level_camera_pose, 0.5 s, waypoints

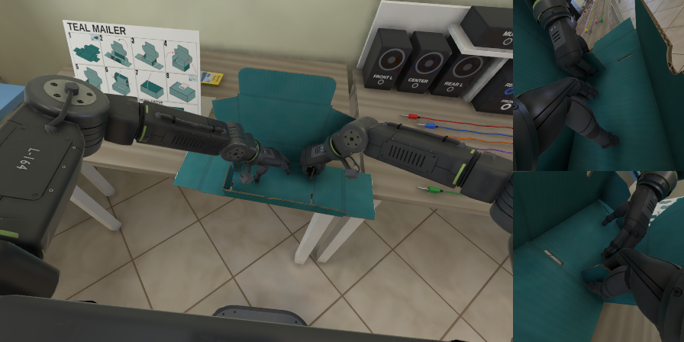R 162 579 395, 16 98 9, -97 14 22, 0, tips 15 33 104, 18 44 105, 3 42 103, -11 40 101, -19 41 91. L 46 583 387, 2 100 2, -95 3 -32, 81, tips 13 6 103, 18 -89 104, 4 -87 106, -10 -90 102, -24 -88 86. Base. Head 5 55. Camera 1397, 0 82 57, 100 0 0
R540645349516598509403514522000t500500500i500500500m500500500r500500500l500500500 L511646347502600502405503468081t500500500i500500500m500500500r500500500l500500500 B500500500 E500500

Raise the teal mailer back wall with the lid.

R541647349515599499403515521000t500520491i499489495m500498499r501498499l497500501 L511649347500600500405500468080t500501499i501499500m500489499
